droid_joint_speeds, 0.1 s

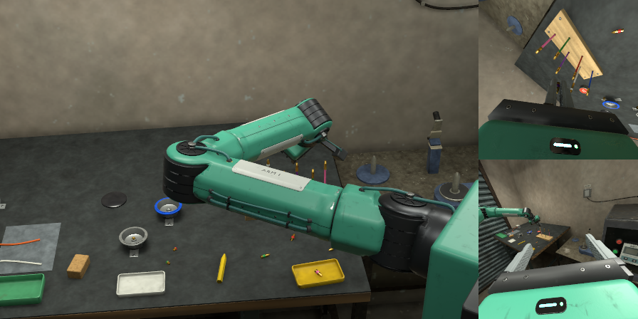R joints 28 22 -1 134 -92 73 -17, 467 -105 393, 29 96 -7, 96 -28 4, 110. L joints 72 103 -82 114 -121 62 -81, 458 666 186, 42 37 -82, -90 31 -32, 7. Torso joints 658. Camera -932 -113 1280, 68 47 -57, 54 -84 -4

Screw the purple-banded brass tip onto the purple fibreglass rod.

[0.00, 0.00, 0.00, 0.01, 0.00, 0.00, 0.01, 0.00, -0.18, -0.38, 0.05, -0.16, -0.70, 0.47, -0.32, 1.00, 0.000]
